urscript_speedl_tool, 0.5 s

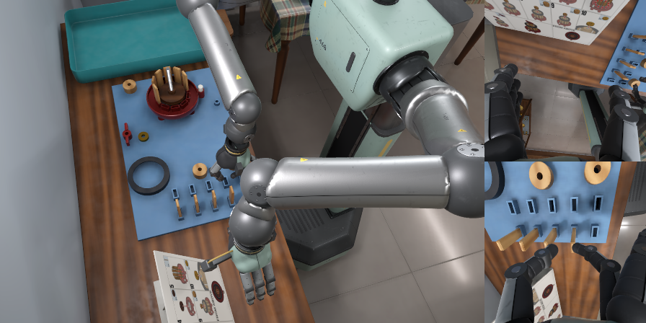R -1 1025 536, -13 99 -4, 95 13 30, 20, tips 0 -20 145, 23 101 131, 0 18 147, -23 102 129. L 42 837 232, 0 100 0, -40 0 92, 126, tips 0 76 145, 23 -74 147, 0 -74 147, -23 -74 147. Base. Camera 1183, 4 87 49, 100 -4 0

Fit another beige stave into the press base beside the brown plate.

speedl(in_tool([-0.041, 0.019, 0.020, 0.03, 0.00, 0.03]), a=5) # right
rq_move(214) # right
set_thumb([0.000, 0.000, 0.000]) # right
set_index([0.000, 0.000, 0.000]) # right
set_middle([0.000, 0.000, 0.000]) # right
set_ring([0.000, 0.000, 0.000]) # right
speedl(in_tool([0.000, 0.001, 0.000, 0.00, 0.00, 0.00]), a=5) # left
rq_move(0) # left
set_thumb([0.000, 0.000, 0.000]) # left
set_index([0.000, 0.000, 0.000]) # left
set_middle([0.000, 0.000, 0.000]) # left
set_ring([0.000, 0.000, 0.000]) # left
set_base([0.000, 0.000, 0.000])
